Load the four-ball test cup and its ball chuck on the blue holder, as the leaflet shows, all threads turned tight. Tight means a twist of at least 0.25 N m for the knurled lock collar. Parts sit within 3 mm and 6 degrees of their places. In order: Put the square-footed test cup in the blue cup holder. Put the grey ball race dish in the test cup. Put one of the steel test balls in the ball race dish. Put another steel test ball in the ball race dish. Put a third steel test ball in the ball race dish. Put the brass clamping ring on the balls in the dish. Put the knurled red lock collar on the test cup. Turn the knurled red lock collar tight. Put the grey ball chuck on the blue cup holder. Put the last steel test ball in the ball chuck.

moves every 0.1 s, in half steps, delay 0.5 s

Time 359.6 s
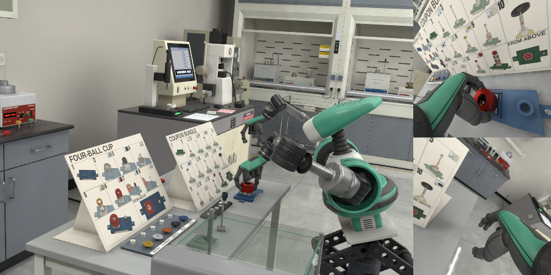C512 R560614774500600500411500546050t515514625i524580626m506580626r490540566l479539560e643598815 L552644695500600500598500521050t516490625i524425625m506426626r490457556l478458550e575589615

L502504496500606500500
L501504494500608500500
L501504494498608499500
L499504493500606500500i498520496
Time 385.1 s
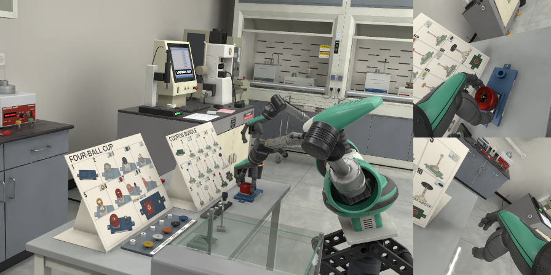C512 R560614774500600500411500546050t515514625i524580626m506580626r490540566l479539560e643598815 L552644696501600500558499419060t515491624i523416625m506416626r490460566l479461560e596570601

L501500503501382498500e427542585
L502504501501382498500e443536593
L502502501501382498500
L504502502499382497500
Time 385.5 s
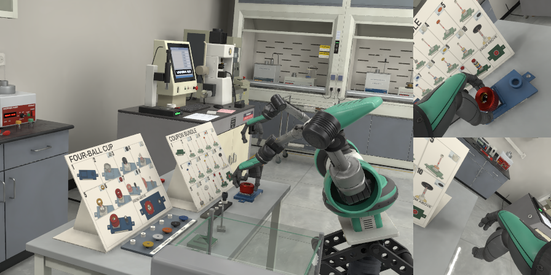C512 R560614774500600500411500546050t515514625i524580626m506580626r490540566l479539560e643598815 L552644695501600500594499467060t515491624i523416625m507415626r490460566l479461560e596566609

L504502500499384497500e497504587
L503502499499406497500
L500498500500438500500
L501500498500468500500
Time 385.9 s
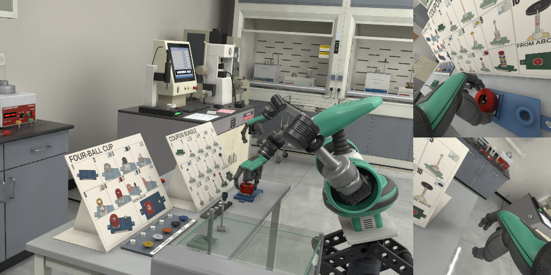C512 R560614774500600500411500546050t515514625i524580626m506580626r490540566l479539560e643598815 L552644695500600501588500547061t515492624i523416625m507415626r490460566l479461560e583572625

hold
hold
hold
hold
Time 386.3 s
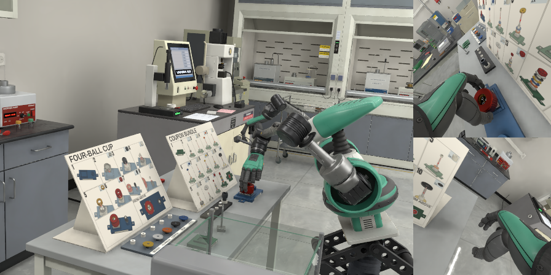C512 R560614774500600500411500546050t515514625i524580626m506580626r490540566l479539560e643597815 L552644696500600500530500595061t515491624i523416625m507415626r490460566l479461560e582573642

Lt500498500i500501500m500502500
Lt500495500i500505500m500505500
Lm500505500
Lt500501500i500505500m500505500
Lt500501500i500505500m500506500
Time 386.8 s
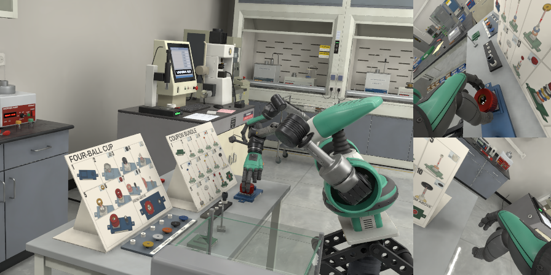C512 R560614774500600500411500546050t515514625i524580626m506580626r490540566l479539560e643598815 L552644695500600500516500599061t515491624i523416625m507415626r490460566l479461560e581574644

Li500505500m500501500
Lt500495500i500501500m500502499
L501502503t501481498i499506499m499507498r500500498l500500498
Lt502469495i499512498m499513496r500500497
L500502500t503466492i499516497m499516495r500500497l501500497
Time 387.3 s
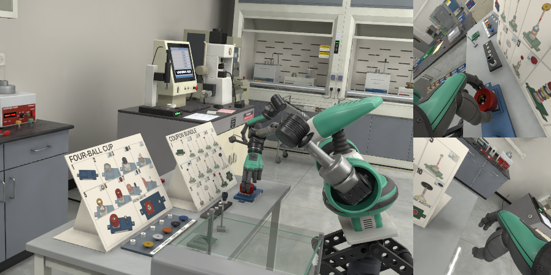C512 R560614774500600500411500546050t515514625i524580626m506580626r490540566l479539560e643598815 L552644696500600500516500599054t515490625i523420625m507420626r490460566l479461560e581574644

L500504500t503466492i499518497m500518495r500500497
Lr500500497l501499497
L501502498501502498500t502466492m500518495r500500497
L500502500501534498500i498518496r500500497l500500498
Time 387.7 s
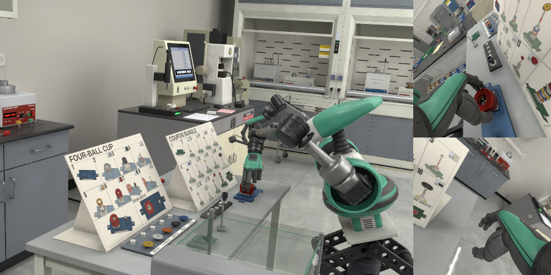C512 R560614774500600500411500546050t515514625i524580626m506580626r490540566l479539560e643598815 L552644695500600500516500599052t515489624i524422626m506422625r490460566l479461559e581574644

L500502500500574500500r500499497l500500498
L500500500500600500500
L500500500500608500500r500499498l500499498
L501500498499608502500
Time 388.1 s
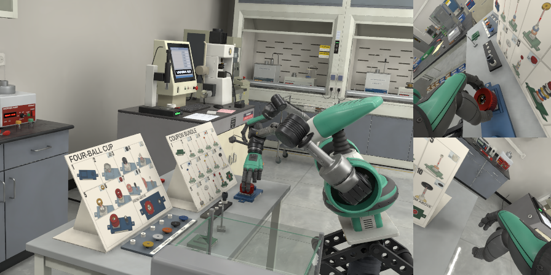C512 R560614774500600500411500546050t515514625i524580626m506580626r490540566l479539560e643597815 L552644696500600500517500599050t515487624i524423625m507422625r490460561l479461556e581574644

L501500498499608502500
L501502498500608500500r499499499l500499499
L499502497500608500500
L500502496499608502500
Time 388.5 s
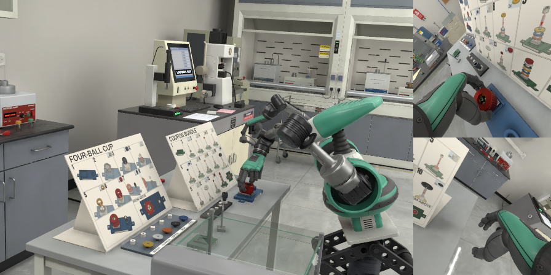C512 R560614774500600500411500546050t515514625i524580626m506580626r490540566l479539560e643598815 L552644696501600500564499577050t515487625i524423625m507422625r490459558l479460553e581573637

L500502496499606502500r500498499l500499499
L500504496500606500500
L498504495500608500500
L499506493500608500500
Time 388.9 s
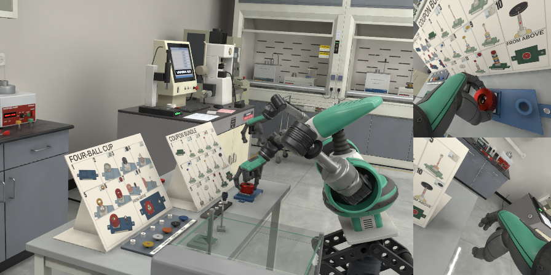C512 R560614774500600500411500546050t515514625i524580626m506580626r490540566l479539560e643598815 L552644696501600500599499511050t516488625i524423625m507422625r490459557l478459552e582576618

L497506492500606500500
L496506494500606500500
L496506494501598498500
L496506494501578498500t498467492
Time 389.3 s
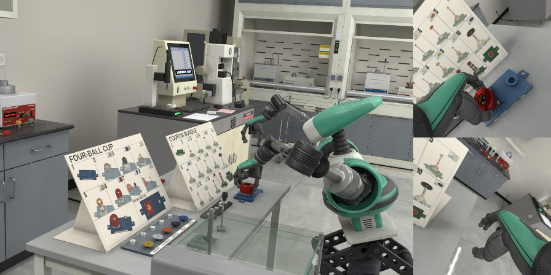C512 R560614774500600500411500546050t515514625i524580626m506580626r490540566l479539560e643598815 L553644696501600499580499440050t517487625i524423625m507422625r490457556l478458551e584587599

L496506494501562498500
L496504494500556500500
L496504494500554500500
L496506494498554499500
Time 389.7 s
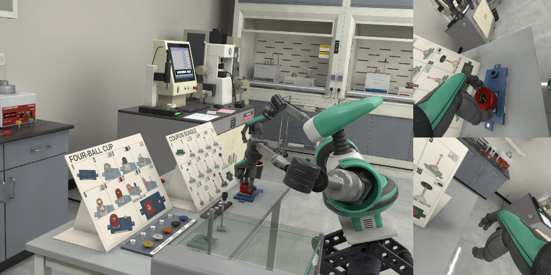C512 R560614774500600500411500546050t515514625i524580626m506580626r490540566l479539560e643598815 L553644696500600499517499401050t517486624i524422625m507422625r490457556l478458551e582600593

L496506494498554499500
L495504496498554499500
L495504496498554499500
L495504496498554499500
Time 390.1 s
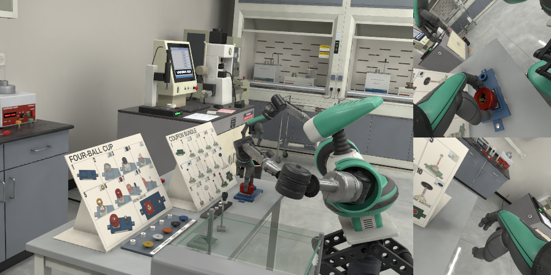C512 R560614774500600500411500546050t515514625i524580626m506580626r490540566l479539560e643598815 L553644696500600500472500404050t516486624i524422625m507421625r490457556l478458551e577606597

L495504496498554499500
L495506496500554500500
L495504496500554500500
L497504496498554499500
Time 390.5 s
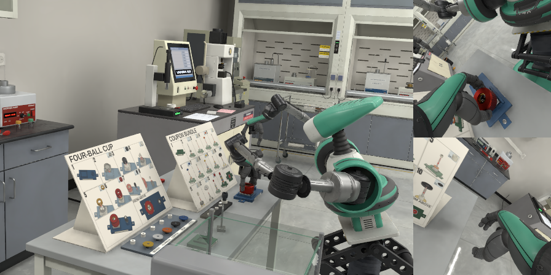C512 R560614774500600500411500546050t515514625i524580626m506580626r490540566l479539560e643597815 L553644696500600500438500421050t515486624i524422625m507421625r490457556l478458551e572610605

L497504496497554501500
L497504496497556501500
L497504496498550499500
L497504496498536499500
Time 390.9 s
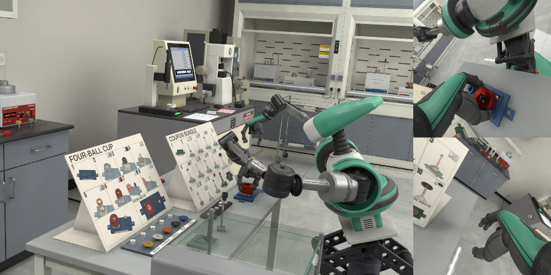C512 R560614774500600500411500546050t515514625i524580626m506580626r490540566l479539560e643597815 L553644696500600501413501450050t515486624i524422625m507421625r490457556l478458551e568612615

L495504496498524499500
L499500497500492500500
hold
Lt496467492
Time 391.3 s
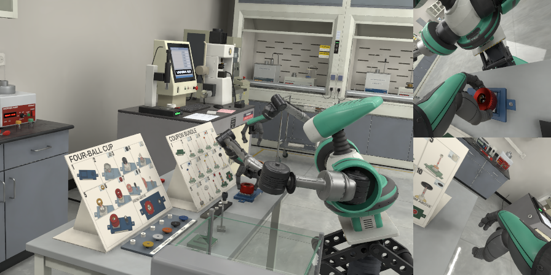C512 R560614774500600500411500546050t515514625i524580626m506580626r490540566l479539560e643597815 L553644696500600500401500485050t516486624i523422625m506421625r490457556l478458551e566612624

hold
hold
Lt498481497i499511499m500511498
Lt500498500i500501500m500501500
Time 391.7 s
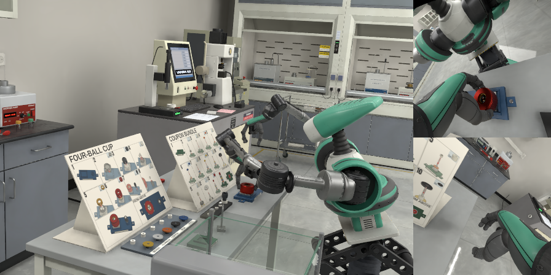C512 R560614774500600500411500546050t515514625i524580626m506580626r490540566l479539560e643598815 L553644696500600501401500490050t517486624i524422625m506422625r490457556l478458551e566613628

Lt500501500i500499500m500499500
Lt500501500i500499500m500499500
Lt500502500i500498500m500499500
Lt500502500i500498500m500498500
Lt500507500i500492500m500493500r500501502l500501501
Lt499508500i500491500m500489499r500502506l501503503
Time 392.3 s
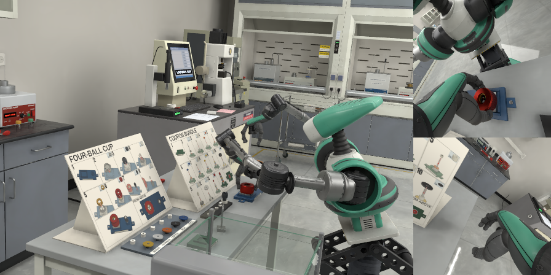C512 R560614774500600500411500546050t515514625i524580626m506580626r490540566l479539560e643597815 L553644696500600501401501490053t516488625i524420625m506420626r490457556l478458551e566613627

Lt499505500i500494500m500494500r500501504l500502504
Lm500498500r500503504l501501506
Lr500502504
Ll501500504
L500492500l500500502
L500476500r500500502
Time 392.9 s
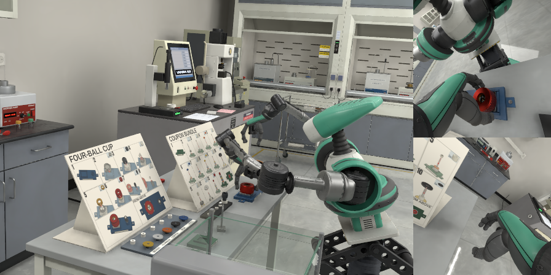C512 R560614774500600500411500546050t515514625i524580626m506580626r490540566l479539560e643598815 L553644696500600500400500490067t516494625i524412626m506412626r490458558l478459552e566613627

L498464499500492500500
L497466496500476500500e504482482
L493474490500458500500r500499501e507486461
L489478486500442500500e512490446
